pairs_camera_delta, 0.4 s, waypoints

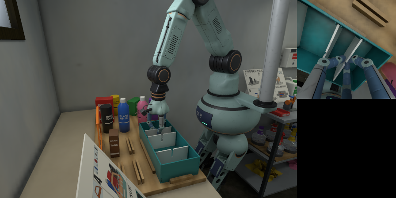R 42 142 739, 0 96 29, -28 -28 92, 0, tips 0 -10 146, 6 4 145, -5 4 146. Base. Camera 455, 0 -94 -33

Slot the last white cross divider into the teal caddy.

position x=+0 y=+5 z=+2 grip=+2 thumb thumb_x=+0 thumb_y=+14 thumb_z=-7 index index_x=-15 index_y=-9 index_z=-11 middle middle_x=+16 middle_y=-10 middle_z=-13 | base forward=+0 left=+0 turn_left=+0.0
